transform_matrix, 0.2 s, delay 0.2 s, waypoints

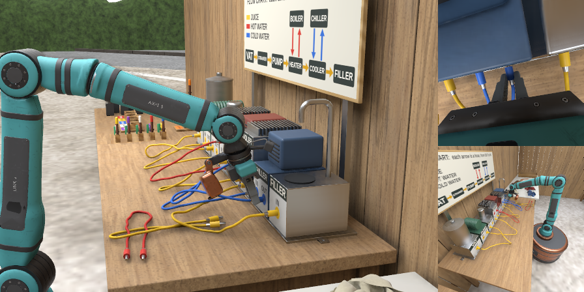R 686 -210 59, 32 -2 -95, -9 -100 -1, 15. Base. Camera 183 -1419 536, 31 92 -24, 95 -32 -1
matrix: 0.943 -0.085 0.321 0.686 -0.083 -0.996 -0.022 -0.210 0.321 -0.006 -0.947 0.059; gripper: 0.015
base: 0.000 0.000 0.000

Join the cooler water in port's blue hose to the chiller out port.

matrix: 0.937 -0.092 0.338 0.686 -0.088 -0.996 -0.028 -0.211 0.339 -0.003 -0.941 0.057; gripper: 0.000
base: 0.001 0.000 0.000
